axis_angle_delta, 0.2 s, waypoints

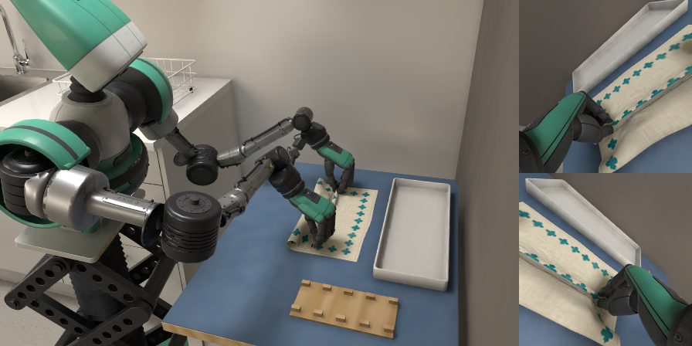R 534 75 17, 0 0 -100, 98 -18 0, 0, tips 15 38 126, 22 50 126, 4 48 126, -12 46 122, -28 49 109. L 570 299 16, 0 0 -100, -98 18 0, 0, tips 15 -38 125, 21 -51 126, 3 -48 126, -12 -47 122, -28 -49 109. Base. Camera 605 -842 705, -19 85 -49, 98 19 -6

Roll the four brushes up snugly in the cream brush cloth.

right position: 0.0 0.0 0.0; thumb: 0.1 1.5 -0.5; index: -0.2 -0.8 -0.3; middle: 0.0 -0.3 -0.2; ring: 0.0 0.0 0.0; little: 0.0 0.1 0.0
left position: 0.0 0.0 -0.2; rotation: -0.01 0.97 -0.25 0.2; gripper: 0.0; thumb: 0.2 -1.5 -0.5; index: -0.1 0.9 -0.4; middle: 0.1 0.3 -0.2; ring: 0.0 0.0 0.0; little: 0.0 0.0 0.0
base: 0.0 0.0 0.0
